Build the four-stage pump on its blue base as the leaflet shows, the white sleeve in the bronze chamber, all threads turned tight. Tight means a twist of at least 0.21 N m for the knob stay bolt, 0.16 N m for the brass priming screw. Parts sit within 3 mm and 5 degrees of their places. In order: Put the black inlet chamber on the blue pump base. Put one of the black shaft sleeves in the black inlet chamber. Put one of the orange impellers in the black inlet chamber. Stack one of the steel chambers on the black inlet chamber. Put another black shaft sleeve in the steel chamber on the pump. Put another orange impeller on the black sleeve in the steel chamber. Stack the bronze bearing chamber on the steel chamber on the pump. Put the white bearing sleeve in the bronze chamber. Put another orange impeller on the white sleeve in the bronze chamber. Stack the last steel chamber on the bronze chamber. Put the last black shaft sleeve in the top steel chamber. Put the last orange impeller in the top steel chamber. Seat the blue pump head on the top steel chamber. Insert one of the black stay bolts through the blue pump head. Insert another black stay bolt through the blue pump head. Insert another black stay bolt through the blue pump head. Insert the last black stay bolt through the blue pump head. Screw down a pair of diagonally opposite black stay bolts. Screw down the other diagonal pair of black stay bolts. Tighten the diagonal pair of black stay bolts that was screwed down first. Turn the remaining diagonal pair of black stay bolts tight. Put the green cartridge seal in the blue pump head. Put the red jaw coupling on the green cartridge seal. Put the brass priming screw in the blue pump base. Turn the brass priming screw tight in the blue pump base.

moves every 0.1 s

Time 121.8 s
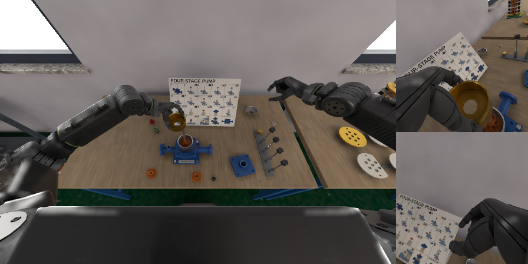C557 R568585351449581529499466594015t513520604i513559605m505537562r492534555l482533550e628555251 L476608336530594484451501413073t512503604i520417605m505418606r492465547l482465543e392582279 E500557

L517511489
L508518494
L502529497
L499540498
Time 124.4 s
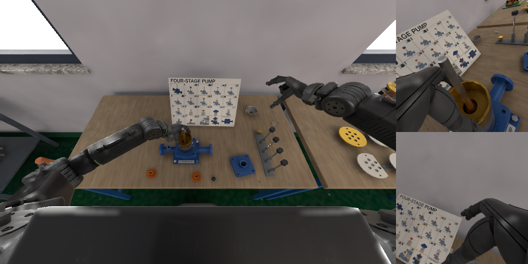C557 R568585351449581529499466594080t513489603i519586605m505588605r492534555l482533550e628555251 L480641334530594483451500413073t513503604i520417605m505418605r492465547l482465543e398595273 E500557

R502510499499499498500t500508501i501493500m500488500 Lt500492501i500505501m500504500
R506522499498499496500t500512501i501491500m500488500 L499499499t500501500i500499500m500499500r500501500
R512536499496498493500t500512501m500488500 L499490498t500501500i500499500m500499500r500501500
R515548499495497491500i500492499m500488500 L499479499t500501500i500498500m500498500
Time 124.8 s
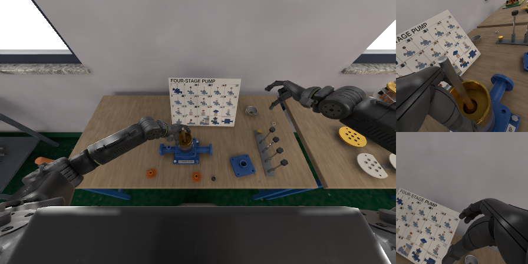C557 R570591351452583527497468595064t512499605i520576606m505575605r492534555l482533550e627557252 L480641334530594483451500413077t513505604i521415605m505416605r492465547l482465543e398595273 E500557

R518555499494496489500i500490499m500488500 L496468500t500502500i500498500m500498500
R519559499494496488500t500503498i500489500m500488500 L493462502t500505499i500495499m500495500r500500501l500501501
R519558500494496488500t500507499i500488500m500495500 L485456506501498499500m500496500r500501503e485478506
R518555500494497489500t500510500i500495500m500495500 L477452508502496498500i499498500l500502504
